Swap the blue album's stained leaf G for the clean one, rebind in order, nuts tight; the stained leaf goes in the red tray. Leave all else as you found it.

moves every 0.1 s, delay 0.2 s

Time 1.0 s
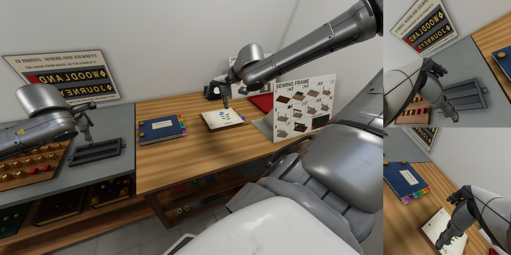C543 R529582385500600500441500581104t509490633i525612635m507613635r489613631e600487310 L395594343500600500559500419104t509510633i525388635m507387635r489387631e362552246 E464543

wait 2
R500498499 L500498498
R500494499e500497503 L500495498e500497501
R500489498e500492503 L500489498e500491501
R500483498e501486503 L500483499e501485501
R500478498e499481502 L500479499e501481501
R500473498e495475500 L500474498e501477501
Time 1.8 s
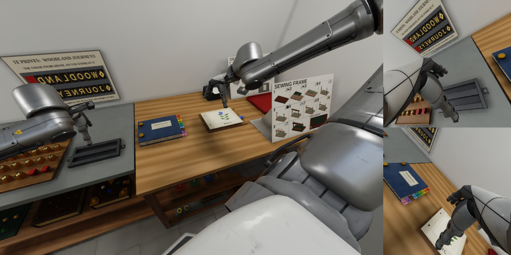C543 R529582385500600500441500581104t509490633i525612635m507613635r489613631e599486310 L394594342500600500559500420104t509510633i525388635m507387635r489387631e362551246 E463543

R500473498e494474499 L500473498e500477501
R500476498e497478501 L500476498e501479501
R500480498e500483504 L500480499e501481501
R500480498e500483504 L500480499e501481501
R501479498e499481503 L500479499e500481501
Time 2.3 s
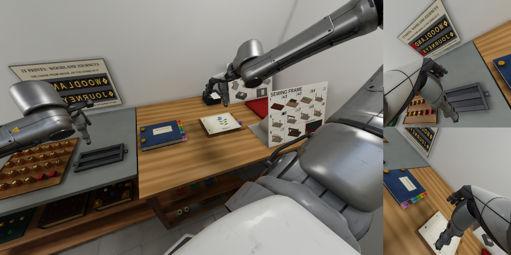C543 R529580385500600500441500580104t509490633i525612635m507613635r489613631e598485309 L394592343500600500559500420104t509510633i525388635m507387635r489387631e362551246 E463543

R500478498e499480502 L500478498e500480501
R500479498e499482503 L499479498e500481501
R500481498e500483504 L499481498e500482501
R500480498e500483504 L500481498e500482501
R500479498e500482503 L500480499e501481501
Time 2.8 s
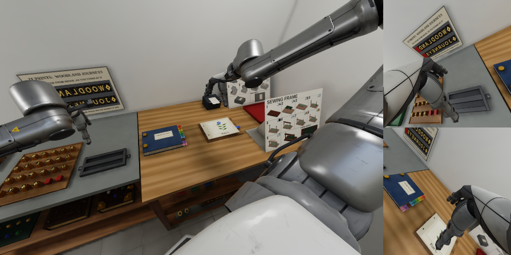C543 R529580385500600500441500581104t509490633i525612635m507613635r489613631e598484309 L394592343500600500559500420104t509510633i525388635m507387635r489387631e361550246 E463543

R500479498e500482503 L500479499e501481501
R500480498e500482504 L500479498e500481501
R500479498e499481504 L500479498e500481501
R500478498e500481503 L500479498e500480501
R500479498e501483504 L500480498e500481501
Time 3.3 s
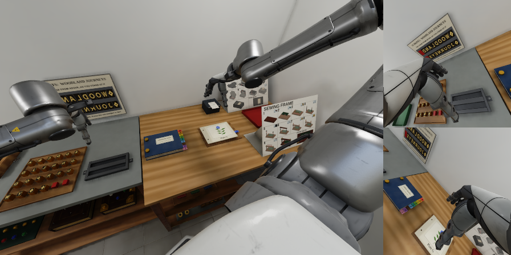C543 R529580385500600500441500581104t509490633i525612635m507613635r489613631e598485309 L394592343500600500559500420104t509510633i525388635m507387635r489387631e362551246 E463543

R500484498e504487507 L500483498e500483501
R500489498e505493508 L500489498e501488501
Re503498505
hold
hold
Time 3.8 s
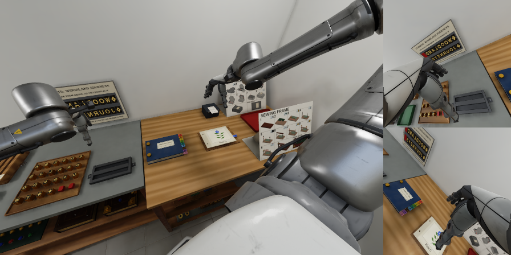C543 R529582385500600500441500581104t509490633i525612635m507613635r489613631e599487311 L394594342500600500559500420104t509510633i525388635m507387635r489387631e362552246 E463543

L499498498
hold
B500500499
B501498493
B502494482
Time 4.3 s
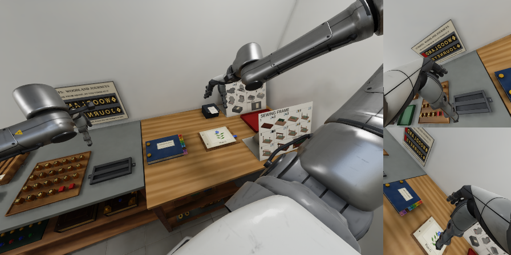C543 R529582385500600500441500581104t509490633i525612635m507613635r489613631e600487310 L394594342500600500559500420104t509510633i525388635m507387635r489387631e362552245 E463543

B503489468
B504485456
B505481445
B506478436
B506476430
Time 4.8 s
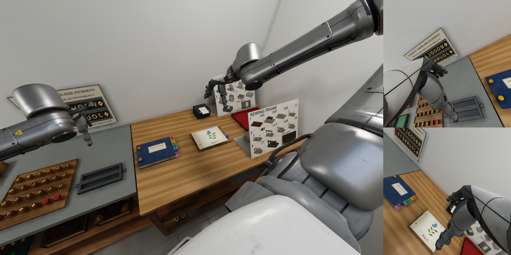C543 R529582385500600500441500581104t509490633i525612635m507613635r489613631e603487310 L394594343500600500559500420104t509510633i525388635m507387635r489387631e364553250 E463543

B506475427
B506474424
B506475425
B506476429
B506479437
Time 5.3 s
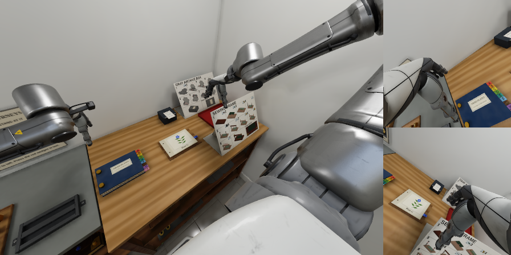C543 R529582385500600499441500581104t509490633i525612635m507613635r489613631e600487310 L394594342500600500559500420104t509510633i525388635m507387635r489387631e362552245 E463543

B505482445
B504485455
B503489467
B502493480
hold
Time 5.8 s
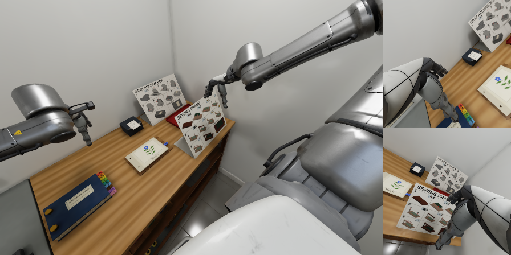C543 R528582384500600499441500581104t509490633i525612635m507613635r489613631e599487309 L394594342500600499559500420104t509510633i525388635m507387635r489387631e361552244 E463543

hold
hold
hold
hold
hold
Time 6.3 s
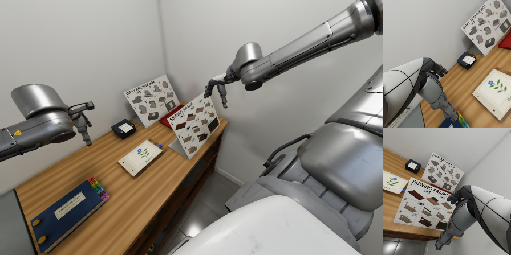C543 R528582385500600500441500580104t509490633i525612635m507613635r489613631e600487310 L394594342500600500559500420104t509510633i525388635m507387635r489387631e361552245 E463543

hold
hold
hold
L499499498
hold
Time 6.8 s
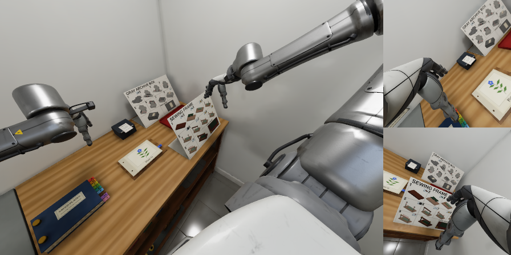C543 R529582385500600499441500581104t509490633i525612635m507613635r489613631e599487310 L394594342500600500559500420104t509510633i525388635m507387635r489387631e361552245 E463543

Lr500504501
Lr499525499
Li501500500r499561478
Lr500563450
Lr502539444
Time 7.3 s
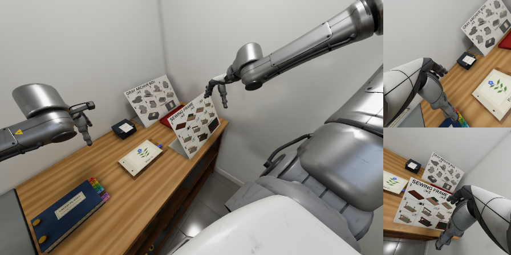C543 R529582385500600500441500581104t509490633i525612635m507613635r489613631e599487310 L394594342500600500559500420104t509510633i525388635m507387635r488395632e362552246 E463543

Lr502510462
Lr501500486
Lr500500496
Le500495500
Le501473500
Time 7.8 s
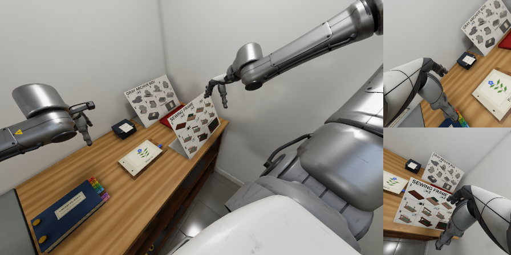C543 R529582385500600500441500581104t509490633i525612635m507613635r489613631e599487310 L394594342500600500559500420104t509510633i526388635m507387635r489456572e362552246 E463543

L500499498e501455499
Le505449501
Le508449501
Le511450501
Le515453504
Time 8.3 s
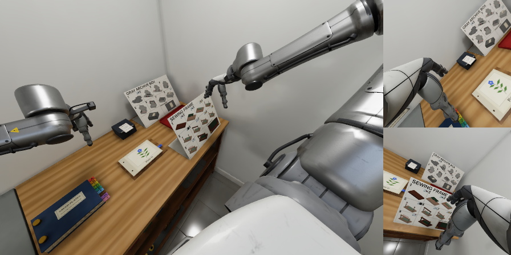C543 R529582385500600500441500581104t509490633i525612635m507613635r489613631e599487310 L394594343500600500559500420104t509510633i526388635m507387635r489457572e362536245 E463543

R500499498 Le519454506
Le522455507
Le526457509
Le530459510
Le533462512
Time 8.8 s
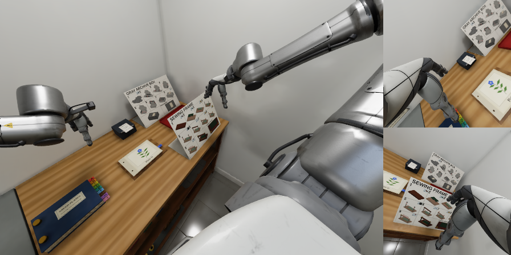C543 R529582385500600500441500581104t509490633i525612635m507613635r489613631e599487310 L394594343500600500559500420104t509510633i526388635m507387635r489457571e371510247 E463543

Le536465514
Le536469514
Le524482510
hold
hold
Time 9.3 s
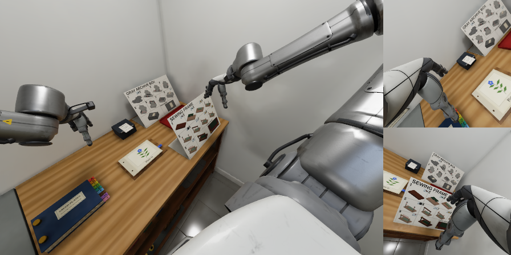C543 R529582385500600500441500581104t509490633i525612635m507613635r489613631e599487310 L394594342500600500559500420104t509510633i526388635m507387635r489457571e388490252 E463543

hold
E505501
L500499498 E525508
E557518
E591528
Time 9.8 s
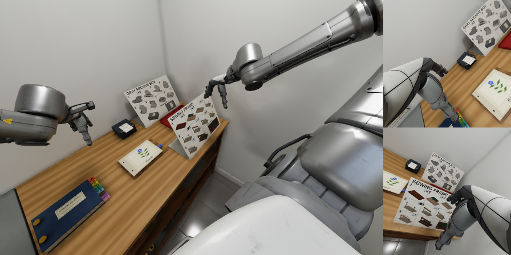C543 R529582385500600500441500581104t509490633i525612635m507613635r489613631e600487310 L395594343500600500559500419104t509510633i526388635m507387635r489457571e391488253 E464543

E616536
E626539
E618537
E594529
E558518
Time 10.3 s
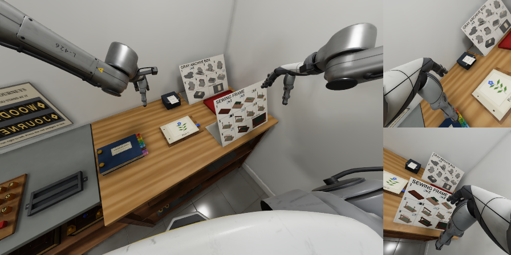C553 R604579350500600500490500600104t509490633i525612635m507613635r489613631e627484250 L467591382500600500510500401104t509510633i526388635m507387635r489457571e418485307 E494553

hold
hold
hold
hold
hold
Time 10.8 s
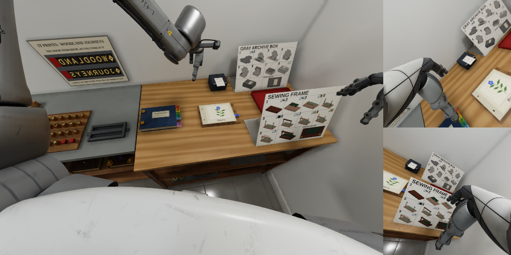C557 R631577320500600500516500599104t509490633i525612635m507613635r489613631e628482218 L507589387500600500484500401104t509510633i526388635m507387635r489457571e440484327 E509557

hold
L476513497500503500500t501496501i500502501m500502500e465523512
L453526496500506500500t501493501i500506501m500505500e428546518
L441532497500507499500t502490500i500509500m500508500e416557513
L440532498500507499500t502490500i500508499m500510500e428550502
L443532497500507499500t502490500i500505498m500511500e438545494
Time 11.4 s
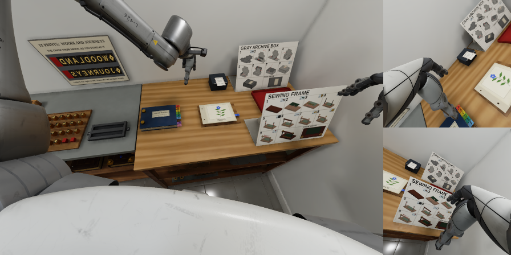C557 R631577320499600500516500599104t509490633i525612635m507613635r489613631e626482218 L495596386499600500478500402096t510505634i526393637m506391635r489457571e424492331 E509557

L447531495500507500500t502490500i500505499m500511500e446537488
L447531495500507500500t502490500i500507500m500511500e453528483
L446531496500507500500t502489500i500510500m500511500
L445532496500507500500t502490500i500511500m500511500
L445531497499507499500t502490500i500511500m500511500
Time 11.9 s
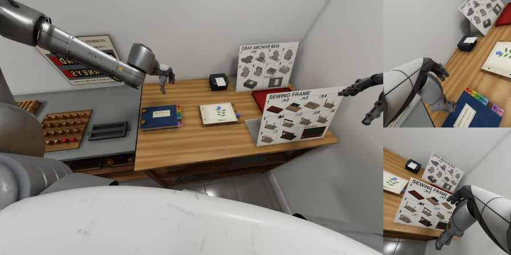C557 R632577320499600500517500599104t509490633i525612635m507613635r489613631e627482218 L463615385499600501464500407063t512487634i526406635m506410635r489457571e387517325 E509557

L445531497499508499500t500498500i500511500m500505500
L448530497500509500500t500498500i500505500m500505500
L454527497500512500500t500498500i500505500
L460523497500517500500
L468518498500522500500t501489498i499506499m500505498r500500499
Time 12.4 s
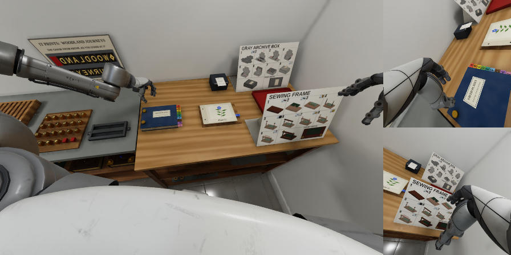C557 R632577320500600500517500599104t509490633i525612635m507613635r489613631e628482218 L438631384500600500450500413044t514480634i526419635m506420635r489457571e374526315 E509557

L476515498500526500500t500500501i500501500m501500500r501500500
L484511499500532499500t500501500m500499500r501500500e507509510
L490508499500537499500t499504501r500500501e512512516
L495505499500540500500r499500500e513518517
L500502500500543500500i500499500e517524521
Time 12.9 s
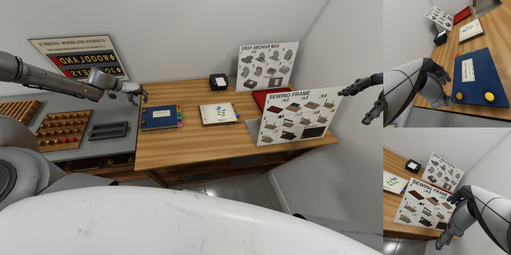C557 R632577320500600500517500599104t509490633i525612635m507613635r489613631e628482218 L423640384500600501415500448038t514477634i525422635m507422635r490457571e372531314 E509557

L500503499499544501500
L501502499499544501500
L502502500499544500500e532525528
Re502502502 L502502500499544500500
L502502499499544501500
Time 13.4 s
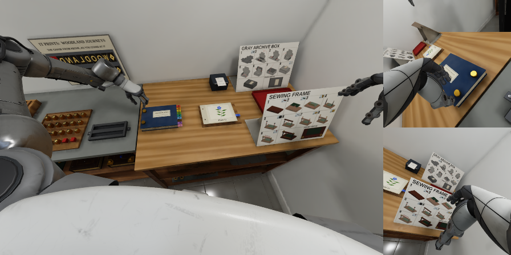C557 R632577320500600500517500599104t509490633i525612635m507613635r489613631e628482217 L422642384500600501403500526040t514477634i526421635m506421635r489457571e382541324 E509557

L503501500500544501500e538519523
L504502500500544501500
L503503499500544501500
L503502500500544501500
L503502500500544501500
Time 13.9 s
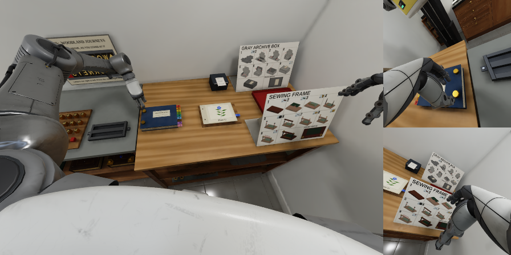C557 R632577320500600500517500599104t509490633i525612635m507613635r489613631e628482217 L422644384501600501461500592040t514477634i526421635m506421635r489457571e402551337 E509557

L504502499500545501500
L503502499500544501500e518496506
L502502499500544501500
L502502499500544501500
L502502499500545500500
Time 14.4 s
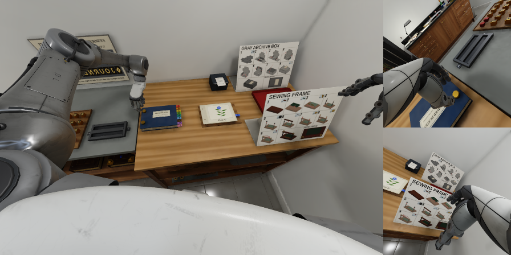C557 R632577320500600500517500599104t509490633i525612635m507613635r489613631e628482217 L422646384501600500533500594040t514477634i526421635m506421635r489457571e410549341 E509557

L502502499501545500500e501488501
L502502499501544500500
L502502499501544500500
L501502499500544500500
L500503498500544500500e489489495
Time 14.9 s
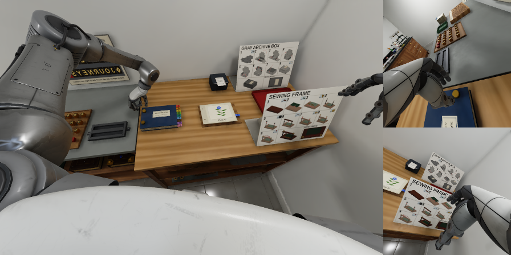C557 R632577320500600500517500599104t509490633i525612635m507613635r489613631e628482217 L423647384500600500592500539040t514477634i526421635m506421635r489457571e411540341 E509557

L501502499500544500500
L500502499501543500500
L499502498501543500500e479493490
L499503498500543500500
L499503499500544499500e474496486
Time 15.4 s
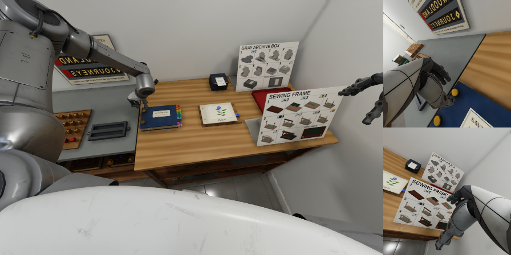C557 R632577320500600500517500599104t509490633i525612635m507613635r489613631e627482217 L423649384499600500587500450040t514477634i526421635m506421635r489457571e403531337 E509557

L499503499500544499500e468501482
L499503498501544499500
L498502498501540499500e470503480
L498501498500525499500
hold
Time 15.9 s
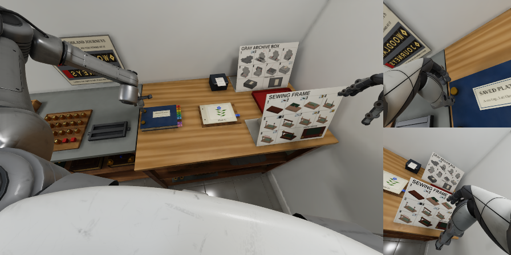C557 R632577320500600500517500599104t509490633i525612635m507613635r489613631e628482217 L423651383499600500523500403040t514477634i526421635m506421635r489457571e388530328 E509557

hold
hold
L500507499501499500500t501497500i500503500m500503500
L500514499t501494499i500502500m500502500
L500514499501499499500t502478494i499510498m500509497r500500498
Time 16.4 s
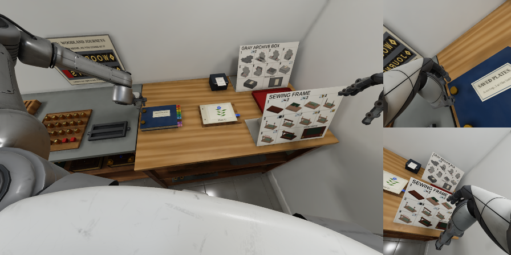C557 R632577320500600500517500599104t509490633i525612635m507613635r489613631e628482217 L423651384500600500516500401040t514477634i526421635m506421635r489457571e386530327 E509557

L500509499t500499500i500501500m500501500r501500500
L500504499t500491498i500505499m500505499r500500499
Lt498511503i501497501m500497502r500500501
Lt499507502
Lt498509502i500497501
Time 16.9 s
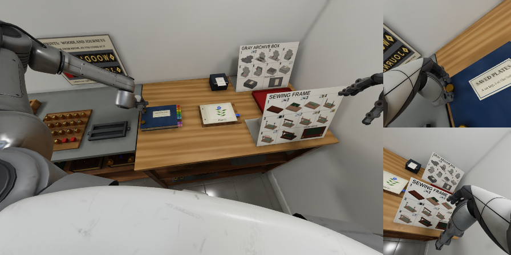C557 R632577320500600500517500599104t509490633i525612635m507613635r489613631e628482217 L423657384501600501517501401023t516466633i525428634m506428634r489457570e387535328 E509557

Lt500503500
hold
Lt500499499
Lt500499500
hold
L499499498
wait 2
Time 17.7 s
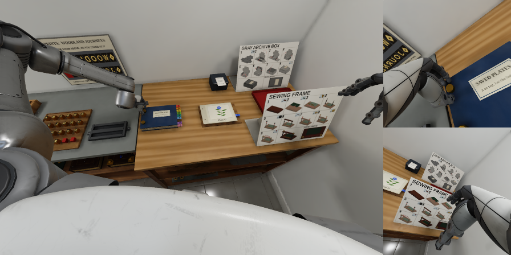C557 R632577320500600500517500599104t509490633i525612635m507613635r489613631e628482217 L423657383501600501517501401033t515474634i525425635m506425635r489457571e386535328 E509557

L500499499
hold
L501500499t501496500i500503500m500503500
L502501498499501501500t501495500i500505500m500505500
L501502498t501495500i500505500
Lt501495500i500505500m500505500
Li500506500m500505500
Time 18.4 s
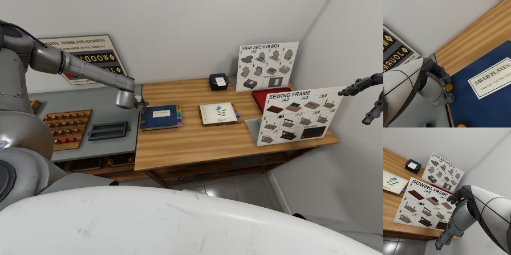C557 R632577320500600500517500599104t509490633i525612635m507613635r489613631e628482218 L423657383500600500516500401026t515470634i526428635m506428635r489457571e387535328 E509557

Lt501495500i500501500m501500500
Lt501491497i499505498m500504498
Lt503473489i498514495m499513494r500500497
L500501498500493500500t505460479i497523491m499521490
L501501498500480500500t506457476i496525490m499522489r500500497
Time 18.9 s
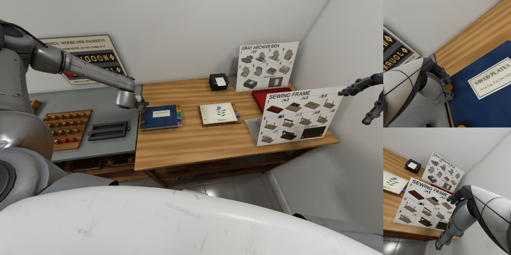C557 R632577320500600500517500599104t509490633i525612635m507613635r489613631e628482218 L423657383500600500516500401018t516465634i526430635m507431635r489457571e387535328 E509557

L501500498500471500500t506457475i496525489m499522488r500500497
L501500499500467500500t505459477i495524490m499521489r500500497
L500500499499467500500t504463480i496522491m500519490r500500497
L501500500499467500500t503468484i494518493m501513494r500499497
L501500500500467500500t502474488i496516494m500510495r500499497
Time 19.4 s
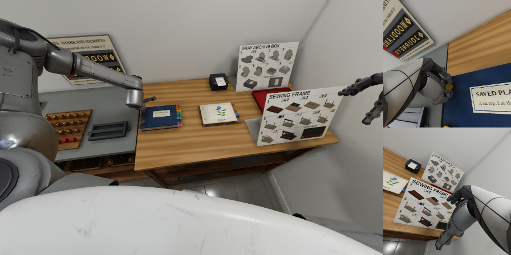C557 R632577320500600500517500599104t509490633i525612635m507613635r489613631e628482218 L423657383500600500561500421012t517462633i527431635m506436634r489456565e392540333 E509557

L500501500500467500500t501478491i496514496m501507497r500499497
L500501501500467500500t501481492i496513496m501506497r500499497
L499500500500467500500t501481493m501506497e518513509
L499501500500467500500t500482493i497512496r500499499
L499501500499467500500t501476490i497516494m500510495r500499499
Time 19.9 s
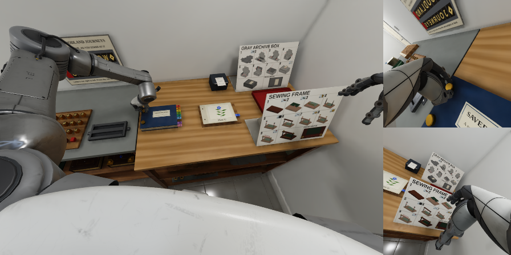C557 R632577320500600500517500599104t509490633i525612635m507613635r489613631e627482218 L424657383500600500594500465014t517463633i527431635m506434634r489455561e399546336 E509557

L498500499499467500500t501475490
L498500499500467500500t502468486i496519493m500513494r500499500
L498500499500462500500t503466483i495520492m500514493
L497500499500454500500t503466483
L497500499501448500500t503467484
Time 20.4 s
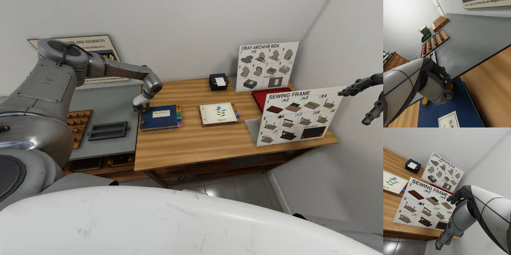C557 R632577320500600500517500599104t509490633i525612635m507613635r489613631e628482217 L424658383499600500594501534013t516463633i527432635m507435634r489453560e407555339 E509557

L497500499501445500500t503467485m499513494
L497500499500445499500t503467485i496519493
L496500498500445499500t502469486m500511495
L497500497501445500500t502470487i497517494
L497500497501445500500t502472487m500509495
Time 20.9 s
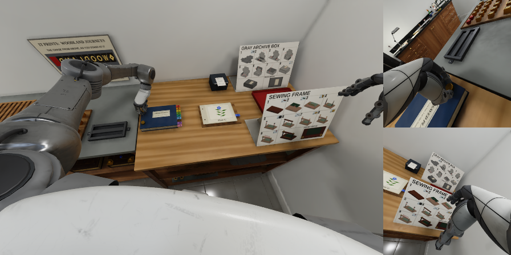C558 R632577320500600500517500599104t509490633i525612635m507613635r489613631e628482217 L424658384500600500532500595013t516463633i526432635m506436634r489453560e410566338 E509557

L497500497500445500500t501472488i497516494m500508496
L497500496500445500500t501476490i497514495m500507497
L497500496501445500500t501473489i497515495m500508497
L498500496501445499500t501471488
L498500496501444499500t501470487i497516494m500509496
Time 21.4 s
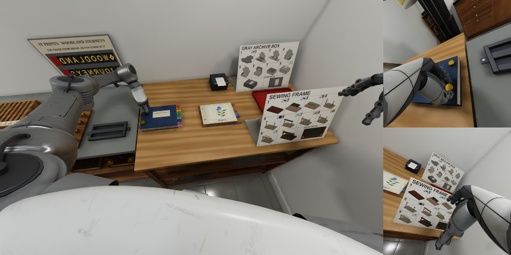C558 R632577319500600500517500599104t509490633i525612635m507613635r489613631e628482217 L423658384499600500436499577014t516464633i526433635m506436634r489453560e400575331 E509557

L499500496500445499500t501471488i497515495e453495462
L499500496500445499500t501474489i497513495m501507496e457490462
L500500496501445500500t501473489m501508496
L501500496501457500500t500473489i497514495
L501500496501478499500t501470487i497516494m500510495
